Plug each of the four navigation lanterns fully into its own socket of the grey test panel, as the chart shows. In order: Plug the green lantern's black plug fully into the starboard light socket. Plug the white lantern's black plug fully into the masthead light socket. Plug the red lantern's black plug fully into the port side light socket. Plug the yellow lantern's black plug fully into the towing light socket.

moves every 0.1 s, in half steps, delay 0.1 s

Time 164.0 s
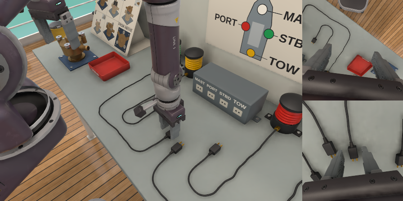C544 R503641359500600500443500582042e496515353 L428571391500600499411500545094e395458368

R500518500
R499508498
R497500499500500500500
hold
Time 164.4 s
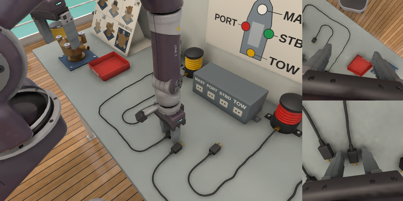C544 R504644359500600500443500582042e497518353 L428571391500600499411500545094e395458367

R497498499500500500460
R497498499500500500460
R498498501500500500473
hold
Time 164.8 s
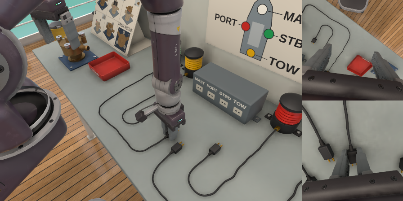C544 R504644359500600500443500582021e497518353 L428571391500600499411500545094e395458368

R497498499
hold
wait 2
R500478500
R503458503e493462492
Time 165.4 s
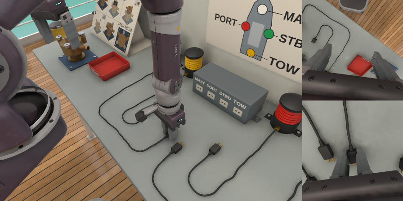C544 R503644359500600500443500582021e497518354 L428571391500600499411500545094e395458368

R518440515e490450489
R537428530500498500500
R555426539
R567434539501498502500
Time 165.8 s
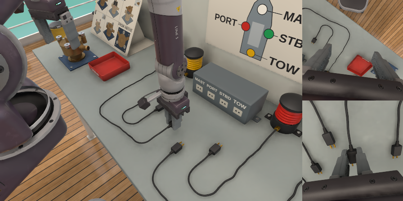C544 R508632362500600500442500582021e496507351 L428571391500600499411500545094e395458367

R581454535500496500500
R590476525500496500500
R595502520
R587526516499498498500
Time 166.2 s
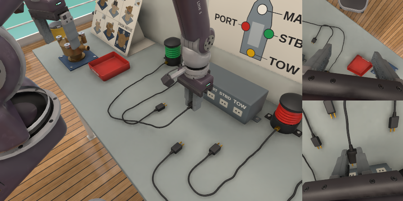C544 R526622370499600500440500580021e501503349 L428571391500600499411500545094e395458368

R559552514501498497500
R532568513501498497500
R516552512501498497500
R510526511
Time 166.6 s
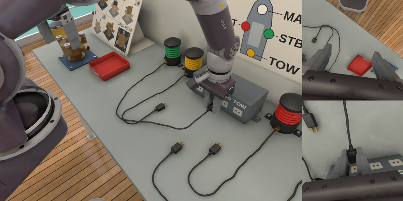C544 R540632373499600499439500580021e507519348 L429571391500600500411500545094e395458367

R507508510
R504502507
R503498503
hold
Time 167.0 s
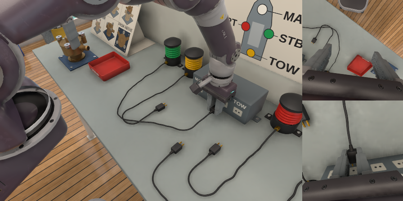C544 R543636375500600500439500579021e508525349 L428571391500600499411500545094e395458367

hold
hold
R501498502
R506496504
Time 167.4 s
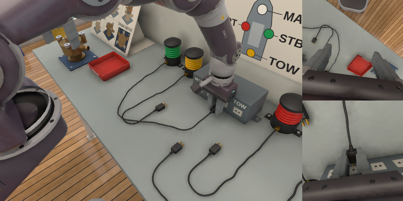C544 R543636376500600500439500579021e508525349 L428571391500600499411500545094e395458367

R508496504499500498500
R505498503
R506498504
R506496506
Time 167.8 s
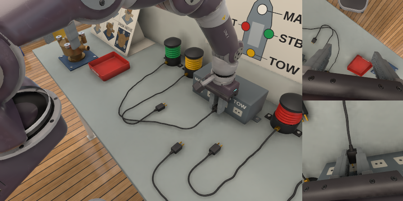C544 R545636377500600500439501579021e508527349 L429571391500600499411500545094e395458367

R507496508
R507498508
R512498511
R516498512
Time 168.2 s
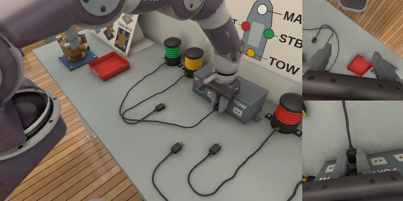C544 R547636378500600499439501579021e508529349 L428571391500600500411500545094e395458367

R517498513
R520498517
hold
hold
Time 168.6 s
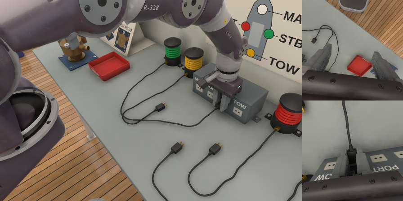C544 R548636379499600498439501579021e508532350 L428571390500600500411500545094e395458368

R506498506
R500498500
R497498497
R494498496
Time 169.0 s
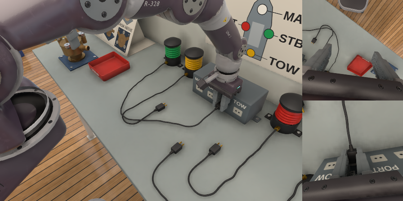C544 R548636379500600499439501579021e508531350 L428571391500600499411500545094e395458368

R492496494
hold
hold
R495496497500500500500
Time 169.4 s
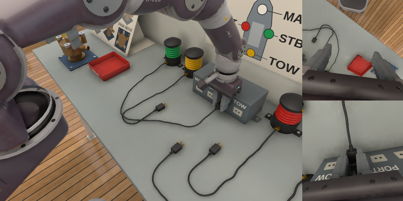C544 R548636379501600500439501579021e508529350 L429571391499600499411500545094e395458367

hold
hold
hold
R495496497500500500522
hold
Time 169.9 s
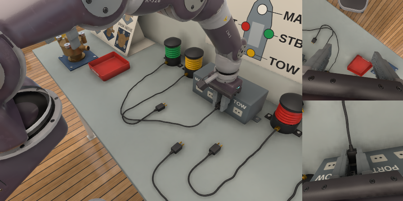C544 R548636379501600500439500579021e508529350 L429571391500600499411500545094e395458367

hold
hold
R497496499
R495484497498500501500
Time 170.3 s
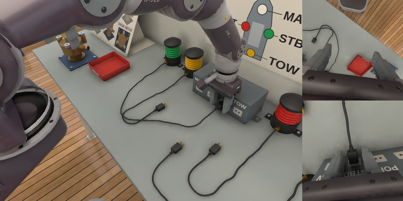C544 R548636379501600500439500579043e508529349 L428571391500600499411500545094e395458367

R491468492
R474456479
R454452462
R437468447
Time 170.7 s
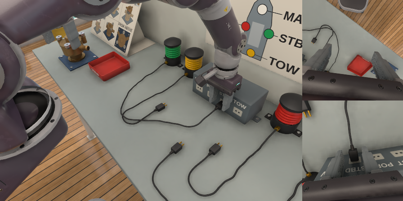C544 R544629376501600500439501579043e507516348 L429571391499600499411500545094e395458367

R425492438
R422506435498498501500
R422510435
R422510435501498502500
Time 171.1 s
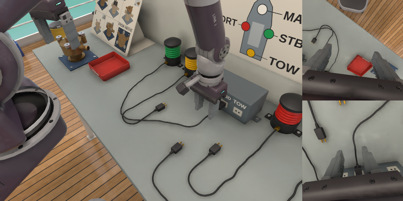C544 R531627364501600500438501579043e504508346 L428571391500600499411500545094e395458367

R422512435
R428514441498498501500
R437516449
R454514462500498500500e504508499 Le498500501
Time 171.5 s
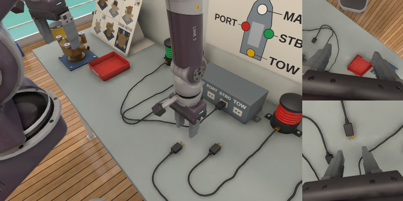C544 R514631351500600500437500578043e502505343 L428571391499600499411500545094e395458368

R473508475e507506502
R485506486
R489504493
hold
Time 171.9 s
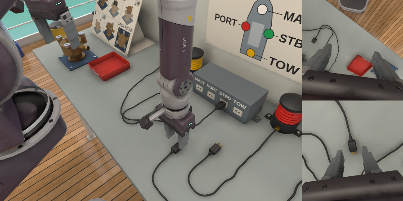C544 R507634345500600500436500577043e503507342 L429571391500600499411500545094e395458368

R495498497
hold
hold
R497514499500498500500
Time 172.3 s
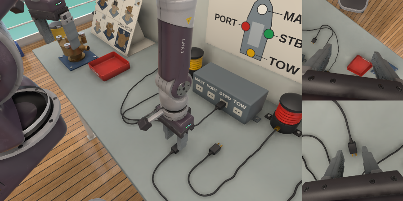C544 R507634345500600500436500577043e503507342 L428571391500600499411500545094e395458368

R497532499
R497538499500498500500
R497536499
R497526499
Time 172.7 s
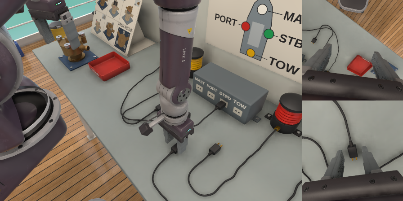C544 R507641345500600500435500576043e504515343 L428571391500600499411500545094e395458368

R497516499
hold
R497500499
R497498499500500500460
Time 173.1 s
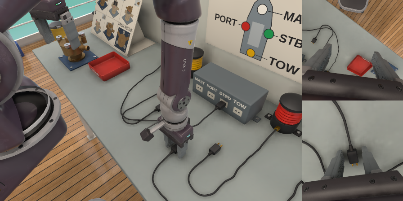C544 R507644344500600500435500576043e504518343 L428571391500600499411500545094e395458368

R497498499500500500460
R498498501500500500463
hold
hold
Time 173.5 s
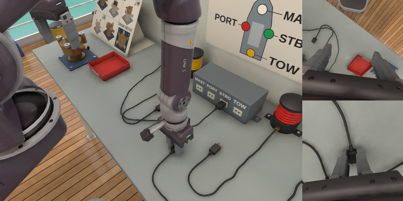C544 R507644344500600500435500576021e504518343 L428571391500600499411500545094e395458368

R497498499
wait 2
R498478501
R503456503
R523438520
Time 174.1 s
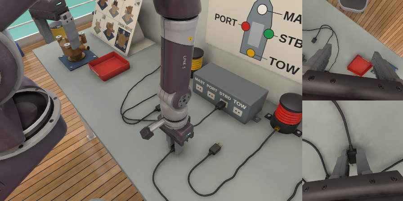C544 R507640345500600500435500576021e504513343 L429571391500600499411500545094e395458368

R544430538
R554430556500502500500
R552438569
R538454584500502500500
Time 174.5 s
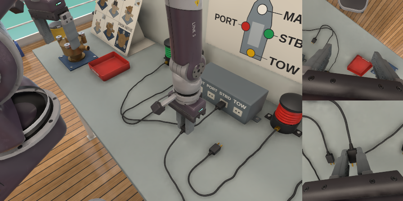C544 R517627354500600500436500577021e502503343 L428571391500600499411500545094e395458368

R523468598
R509484604500502500500
R503494606503502501500
R500508605503502501500
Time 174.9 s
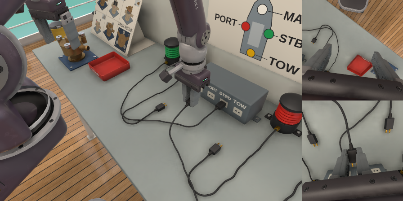C544 R522621376500600499437501578021e498502352 L428571391500600500411500545094e395458368

R500524599
R506550572504502499500
R509568541
R514558523
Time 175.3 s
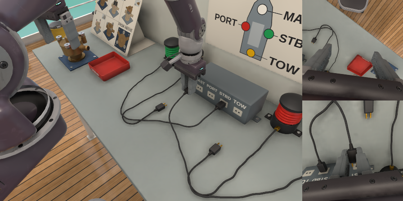C544 R524631395499600499438500579021e495520362 L428571391500600500411500545094e395458367

R515532514
R513512506
R508504504
R503500503
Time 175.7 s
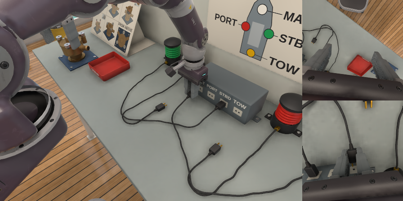C544 R527636398500600500438500579021e496527362 L428571391500600500411500545094e395458367

hold
hold
hold
R488498489
R475500481
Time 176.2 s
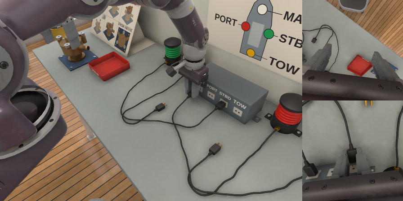C544 R527636398500600500438500579021e496528362 L428571391500600499411500545094e395458367

R470508478
R472518478498500501500
R481520485
R489516493
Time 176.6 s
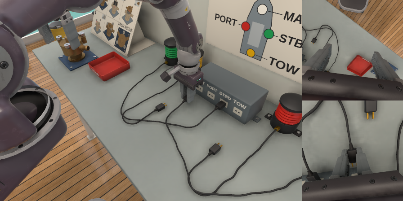C544 R522639394500600500438500579021e495526362 L428571391500600499411500545094e395458367

R492512496
R495508497
hold
R497500499500500500522
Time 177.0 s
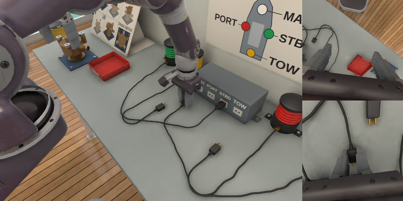C544 R520642393500600500438500579021e495528362 L428571391500600499411500545094e395458367

hold
hold
hold
hold
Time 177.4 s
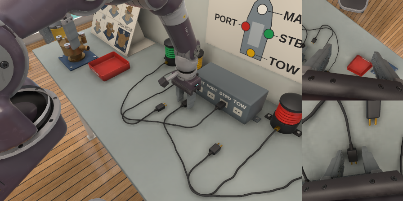C544 R520642393500600500438500579043e495528362 L428571391500600499411500545094e395458367

hold
R499502498500504500500
R500506500500508500500
R500508500501506497500
R500504500501504497500
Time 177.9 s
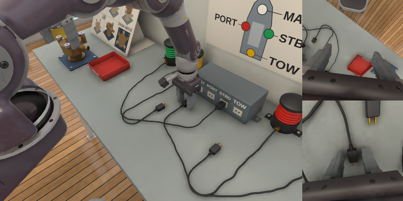C544 R521644393500600500442500581043e495530362 L428571391500600499411500545094e395458367

R500500500
hold
R497498499
R497498499500500500460
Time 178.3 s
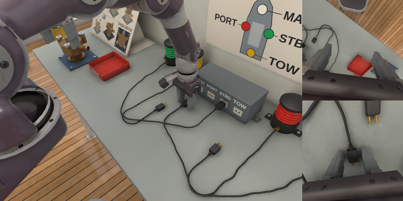C544 R521644393500600500442500582043e495530362 L428571391500600499411500545094e395458367

R497498499500500500460
R497498499500500500478
hold
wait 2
R497480499
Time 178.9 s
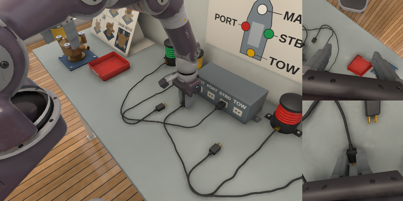C544 R521644393500600500442500582021e495531362 L428571391500600499411500545094e395458367

R501464502500498500500
R514460512
R526464521500496500500
R524478522500494500500
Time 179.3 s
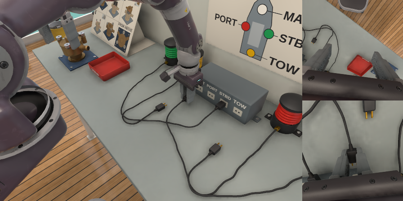C544 R523638395500600500441500581021e495526362 L428571391500600499411500545094e395458367

R518492515500496500500
R511498509500498500500
R506498504500498500500
hold
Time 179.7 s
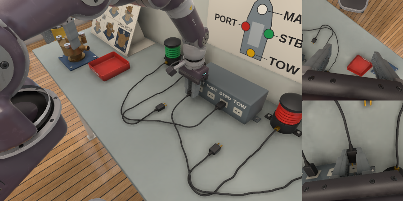C544 R527636398500600500439500579021e496528362 L429571391500600499411500545094e395458367

R500498500
hold
hold
hold
R501498502
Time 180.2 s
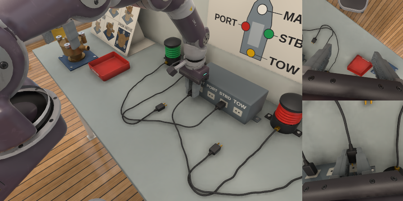C544 R528636399500600500439500579021e496529362 L428571391500600499411500545094e395458367

R503498503501500497500
R506498504
R506498504
R506498506
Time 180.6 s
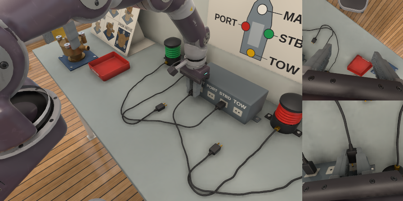C544 R529636400501600500439500579021e496530362 L428571391500600499411500545094e395458367

R509498508
R512498511
R514498512
R517498513
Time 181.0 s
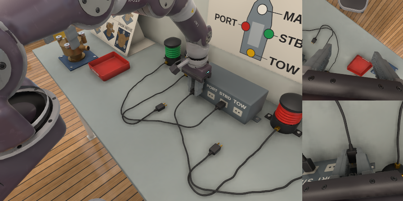C544 R530636401500600499439501579021e497534362 L428571391500600500411500545094e395458368

R520498517
hold
hold
hold
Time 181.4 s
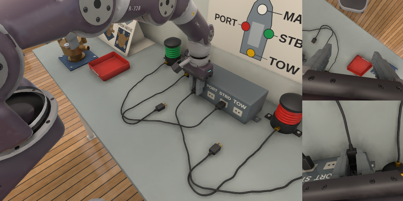C544 R532636401500600499439501579021e497536362 L428571390500600500411500545094e395458368

hold
R506498506
R501498502
R497498499
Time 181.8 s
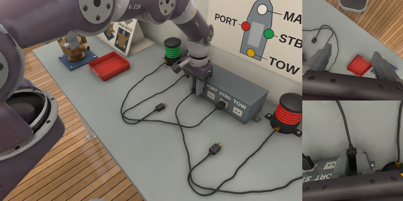C544 R532636401500600499439501579021e497536362 L428571391500600500411500545094e395458368

R494498496
hold
hold
R494498496498500501522
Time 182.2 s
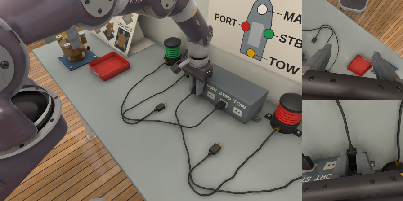C544 R532636402501600500439500579021e497533362 L429571391500600499411500545094e395458368

hold
hold
hold
R497494499
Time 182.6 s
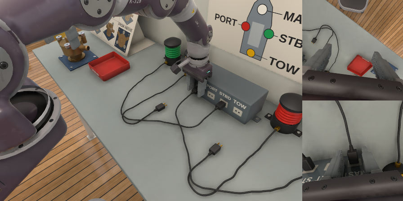C544 R531636401501600499439501579043e497533362 L428571391500600499411500545094e395458367

R495478497
R495460491
R498454461
R502458428
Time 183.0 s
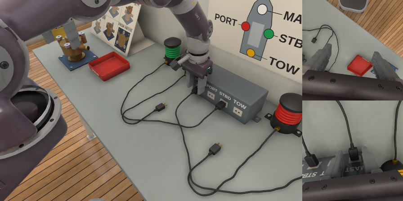C544 R531631399501600500439501579043e497528362 L428571391500600499411500545094e395458367

R505476406
R509496396
R510506394
R509506392
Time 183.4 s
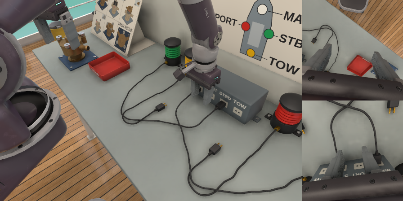C544 R532628379501600500438500579043e501514354 L428571391500600499411500545094e395458367

R509508392
R508512394
R507514399
R506516408500498500500
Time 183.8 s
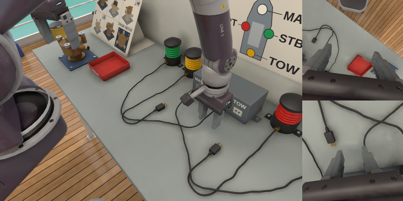C544 R535631353500600500438500579043e510510339 L428571391500600499411500545094e395458368

R503514432
R501510458
R499506477
R498504488
